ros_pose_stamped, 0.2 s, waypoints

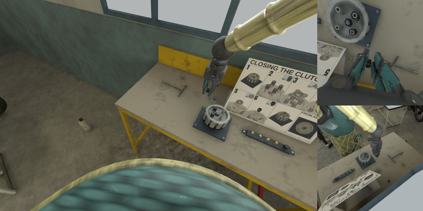R 661 -162 152, 8 -3 -100, 37 93 0, 17. Base. Camera 126 11 637, 63 10 -77, 15 -99 0
pose: {position: {x: 0.6615, y: -0.1625, z: 0.1518}, orientation: {x: 0.189, y: 0.981, z: -0.007, w: 0.041}}
gripper: {position: 0.0166}
base: {forward: 0.0000, left: 0.0000, turn_left: 0.000}

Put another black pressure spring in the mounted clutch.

pose: {position: {x: 0.6171, y: -0.1951, z: 0.1597}, orientation: {x: 0.189, y: 0.981, z: -0.009, w: 0.037}}
gripper: {position: 0.0083}
base: {forward: 0.0001, left: 0.0000, turn_left: 0.000}
